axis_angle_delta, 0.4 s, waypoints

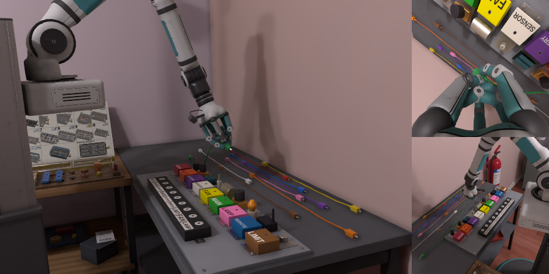R 555 -131 170, 21 -37 -90, 62 77 -17, 13, tips 0 11 131, 12 -7 146, -13 -18 88, -9 7 145, 12 8 114. Base. Camera -191 -1137 445, 54 82 -19, 83 -56 -4

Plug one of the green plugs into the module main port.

position: -10.4 0.4 1.0; rotation: 0.98 -0.18 -0.04 28.1; gripper: 1.6; thumb: 0.0 0.7 -0.8; index: -1.5 0.8 -1.0; middle: 0.0 0.2 0.5; ring: 1.6 -1.3 -1.3; little: 0.7 -0.2 -1.1
base: 0.1 -0.1 0.0
